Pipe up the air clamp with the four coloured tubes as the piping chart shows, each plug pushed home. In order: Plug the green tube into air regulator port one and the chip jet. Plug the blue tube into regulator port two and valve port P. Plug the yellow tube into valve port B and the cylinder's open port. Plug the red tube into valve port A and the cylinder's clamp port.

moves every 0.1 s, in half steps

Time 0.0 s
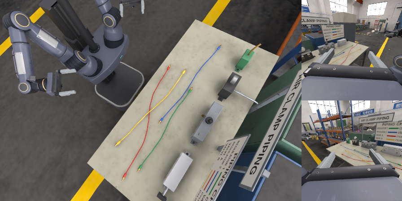C571 R387683341599507513513500401110e325645404 L457680438503507400400506497110e384650513

hold
B504498499
B514494498
B527487496
B539481493
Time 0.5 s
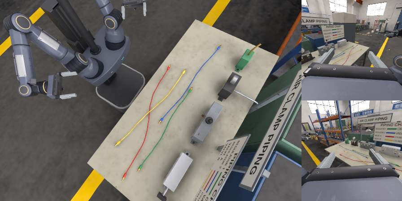C571 R390682334599507512512500401110e328645399 L461680431502507400400506498110e388650508

B548477492
R500500498 B554475491
B555474491
B550476491
B544479493
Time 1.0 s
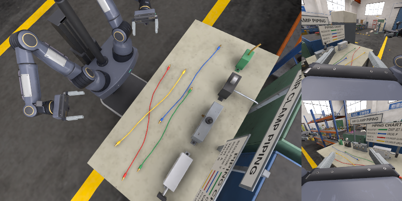C571 R402683307599507509509501400110e342645375 L477680401499507400400506502110e405650482

B535484494
B522490496
B509496498
hold
hold
